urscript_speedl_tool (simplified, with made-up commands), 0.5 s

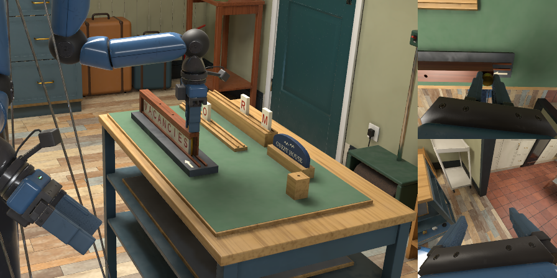R -164 497 817, 80 58 -11, 7 -28 -96, 94. L -18 596 1549, 0 100 0, 27 0 -96, 24. Base. Camera 720, 2 38 93, 100 -4 0

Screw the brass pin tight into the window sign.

right: speedl(in_tool([0.000, 0.000, 0.000, 0.00, 0.00, 0.00]), a=5)
right: rq_move(0)
left: speedl(in_tool([0.000, 0.000, 0.000, 0.00, 0.00, 0.00]), a=5)
left: rq_move(164)
set_base([0.000, 0.000, 0.000])
